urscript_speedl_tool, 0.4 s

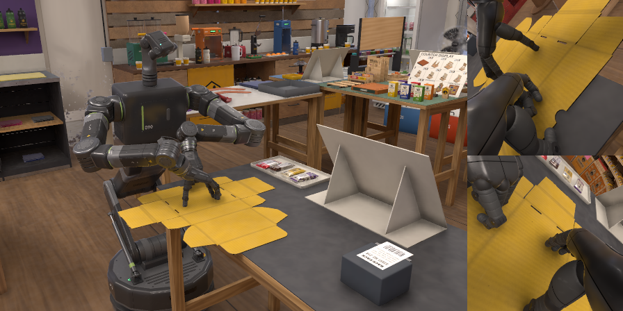R -128 628 1369, 4 100 0, 85 -3 53, 96, tips 14 -10 123, 21 104 125, 4 105 125, -13 105 122, -28 103 103. L -182 644 1511, 2 100 -6, -21 7 98, 29, tips 17 -16 107, 16 -76 107, 6 -43 74, -10 -40 66, -21 -39 60. Base. Camera 643, -1 32 95, 100 2 0

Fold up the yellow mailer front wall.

speedl(in_tool([0.000, 0.000, 0.000, 0.00, 0.00, 0.00]), a=5) # right
rq_move(0) # right
set_thumb([0.000, 0.000, 0.000]) # right
set_index([0.000, 0.000, 0.000]) # right
set_middle([0.000, 0.000, 0.000]) # right
set_ring([0.000, 0.000, 0.000]) # right
set_little([0.000, 0.000, 0.000]) # right
speedl(in_tool([0.000, -0.001, -0.023, 0.43, 0.01, -0.01]), a=5) # left
rq_move(189) # left
set_thumb([-0.002, -0.002, -0.002]) # left
set_index([0.000, 0.000, 0.000]) # left
set_middle([0.000, 0.000, 0.000]) # left
set_ring([0.000, 0.000, 0.000]) # left
set_little([0.000, 0.000, 0.000]) # left
set_base([0.000, 0.000, 0.000])
